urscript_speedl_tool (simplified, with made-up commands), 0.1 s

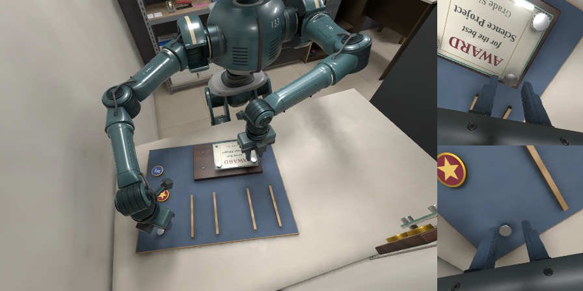R -226 622 162, 0 100 -1, 95 0 -32, 35. L 78 594 381, 0 100 0, 95 0 30, 35. Base. Camera 685, -7 81 59, 100 8 0

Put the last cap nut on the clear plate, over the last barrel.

right: speedl(in_tool([-0.034, -0.040, 0.005, 0.02, 0.03, -0.20]), a=5)
right: rq_move(173)
left: speedl(in_tool([0.000, 0.000, 0.000, 0.00, 0.00, 0.00]), a=5)
left: rq_move(174)
set_base([0.000, 0.000, 0.00])
